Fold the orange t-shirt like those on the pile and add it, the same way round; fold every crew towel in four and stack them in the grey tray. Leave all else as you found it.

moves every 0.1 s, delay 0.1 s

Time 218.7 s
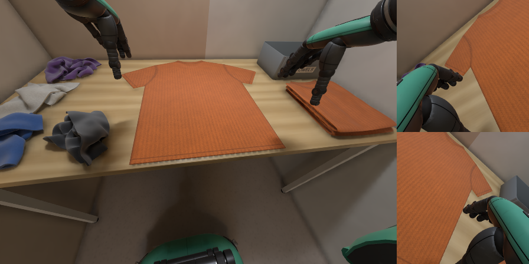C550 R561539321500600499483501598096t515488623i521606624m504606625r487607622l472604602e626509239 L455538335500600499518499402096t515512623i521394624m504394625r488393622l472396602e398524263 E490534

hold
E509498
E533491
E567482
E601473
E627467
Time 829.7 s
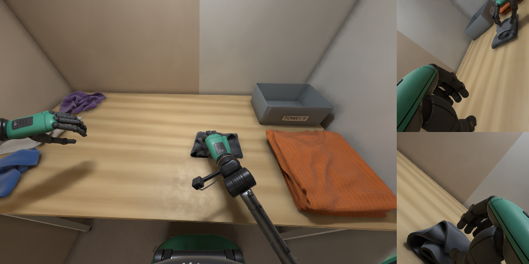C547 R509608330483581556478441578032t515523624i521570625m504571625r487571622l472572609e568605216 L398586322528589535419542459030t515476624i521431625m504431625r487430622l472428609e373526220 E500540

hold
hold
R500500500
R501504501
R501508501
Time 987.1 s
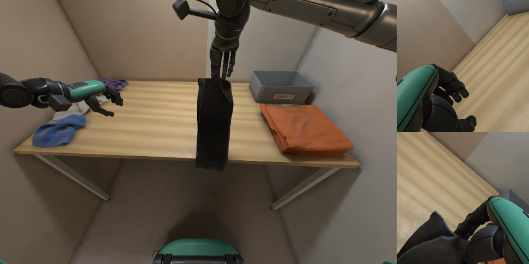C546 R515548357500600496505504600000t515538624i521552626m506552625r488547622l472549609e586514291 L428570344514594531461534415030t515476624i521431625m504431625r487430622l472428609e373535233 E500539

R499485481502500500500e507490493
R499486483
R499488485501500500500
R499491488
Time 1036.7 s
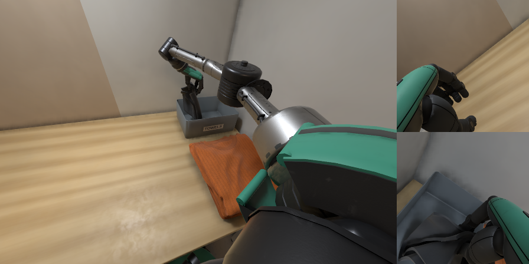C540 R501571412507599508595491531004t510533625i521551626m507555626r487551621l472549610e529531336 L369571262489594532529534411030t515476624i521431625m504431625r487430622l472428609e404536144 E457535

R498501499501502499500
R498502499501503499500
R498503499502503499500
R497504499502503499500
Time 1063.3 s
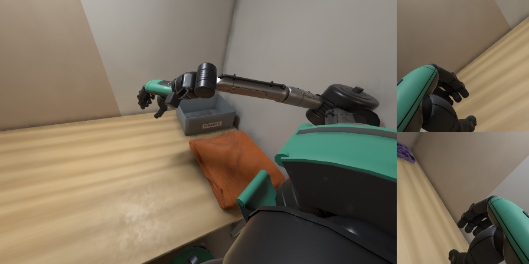C540 R466562345462591517418458538036t515521624i521572625m504572625r487573621l473575609e589535319 L369572263489594532529534411030t515476624i521431625m504431625r487430622l472428609e403537143 E457535

B485536481
B483540480
B481543478
B480546476
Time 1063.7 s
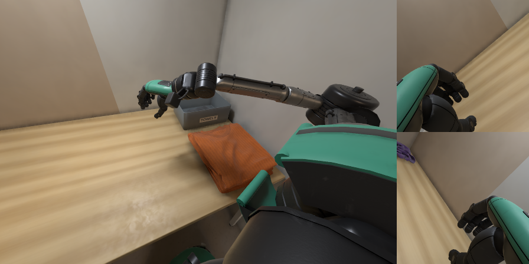C540 R466562345461591517418458538036t515521624i521572625m504572625r487573621l473575609e589535320 L369572263489594532529534411030t515476624i521431625m504431625r487430622l472428609e404537144 E457535

B479548475
B478550474
B478551474
B478552473
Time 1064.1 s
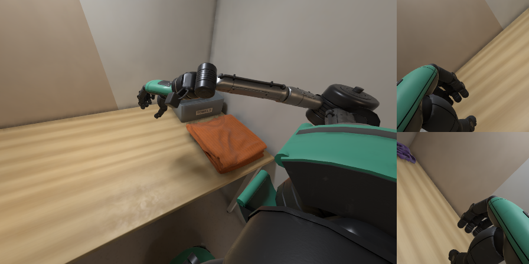C540 R466562345461591517418458538036t515521624i521572625m504572625r487573621l473575609e589535321 L369572263489594532529534411030t515476624i521431625m504431625r487430622l472428609e403537144 E457535

B478553473
B477553472
B477552473
B478551474
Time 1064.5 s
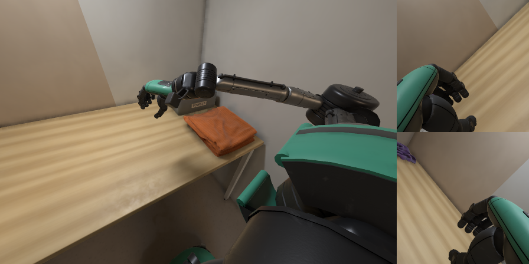C540 R466562345461591517418458538036t515521624i521572625m504572625r487573621l473575609e589535317 L369572263489594532529534411030t515476624i521431625m504431625r487430622l472428609e402537142 E457535

B479550475
B479548475
B480545476
B482542478
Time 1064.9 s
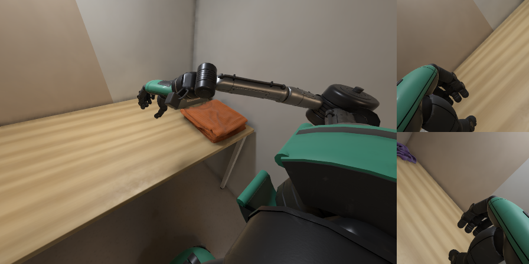C540 R466562345462591518418458538036t515521624i521572625m504572625r487573621l473575609e589535321 L369572263489594533529534411030t515476624i521431625m504431625r487430622l472428609e404537144 E457535

B483540480
B484536481
B486532483
B488528485
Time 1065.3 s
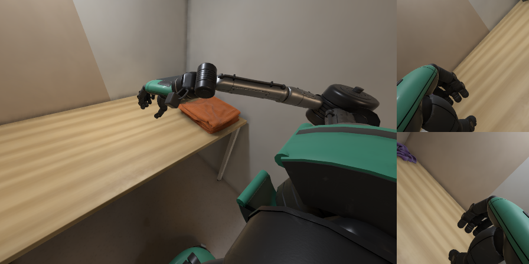C540 R466562345462591518418458538036t515521624i521572625m504572625r487573621l473575609e589535321 L369572263489594533529534411030t515476624i521431625m504431625r487430622l472428609e404537144 E457535

B489524488
B491518490
B494513493
B496509495
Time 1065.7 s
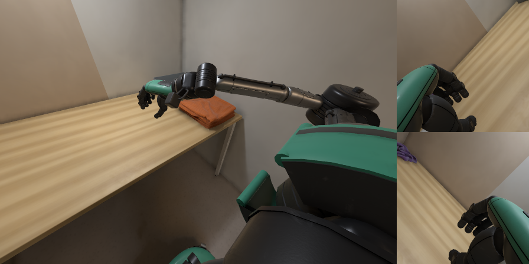C540 R466561345462591518418458538036t515521624i521572625m504572625r487573621l473575609e589535321 L369572263489594533529534411030t515476624i521431625m504431625r487430622l472428609e404537145 E457535

hold
hold
hold
hold
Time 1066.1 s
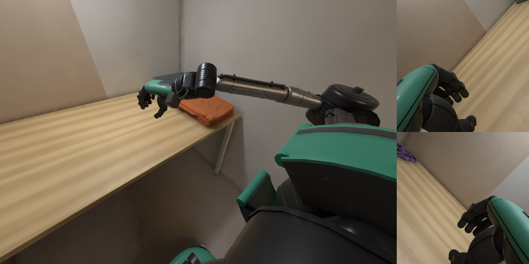C540 R466562345462591518418458538036t515521624i521572625m504572625r487573621l473575609e589535321 L369572263489594533529534411030t515476624i521431625m504431625r487430622l472428609e404537144 E457535

hold
hold
E506500
E525500
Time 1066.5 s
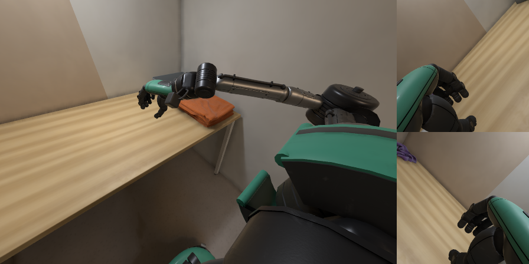C540 R466562345462591518418458538036t515521624i521572625m504572625r487573621l473575609e589535321 L369572263489594533529534411030t515476624i521431625m504431625r487430622l472428609e404537144 E457535

E555500
E589500
E620500
E643500
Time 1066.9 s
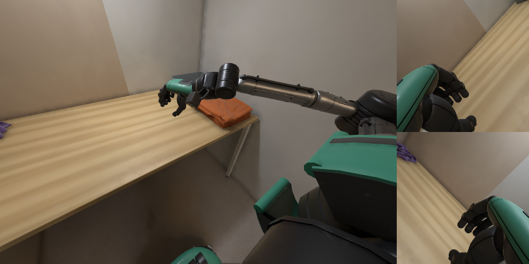C541 R480561348464591522423458547036t515521624i521572625m504572625r487573621l473575609e600535310 L374572278493594534518534408030t515476624i521431625m504431625r487430622l472428609e394536156 E464535

E654500
E652500
E638500
E613500
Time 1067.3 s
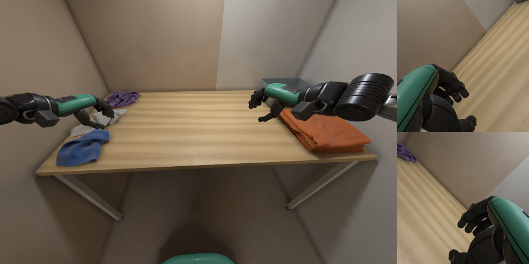C542 R558561336485591539467458585036t515521624i521572625m504572625r487573621l473575609e629534233 L431571345515594531459534416030t515476624i521431625m504431625r487430622l472428609e373536236 E502535

E579500
hold
hold
hold
